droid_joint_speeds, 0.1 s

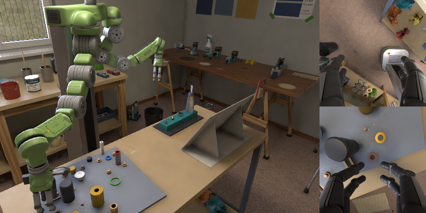R joints 84 46 2 54 135 127 114, 137 -770 79, 0 1 -100, 44 -90 -1, 37, tips 19 -26 146, 18 26 147, -18 26 147, -18 -26 147. L joints 38 -39 92 66 105 165 157, 345 399 168, 0 0 -100, 0 -100 0, 126, tips 18 74 147, 18 -74 147, -18 -74 147, -18 74 147. Torso joints 744. Base. Camera 597 -1294 751, -12 89 -44, 99 15 2

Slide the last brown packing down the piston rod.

[0.00, 0.02, -0.03, -0.05, 0.05, -0.08, 0.05, 0.71, 0.000, 0.000, 0.000, 0.000, 0.000, 0.000, 0.000, 0.000, 0.000, 0.000, 0.000, 0.000, 0.00, -0.01, 0.01, 0.01, 0.00, 0.00, 0.00, 0.00, 0.000, 0.000, 0.000, 0.000, 0.000, 0.000, 0.000, 0.000, 0.000, 0.000, 0.000, 0.000, 0.000, 0.000, 0.000, 0.00]
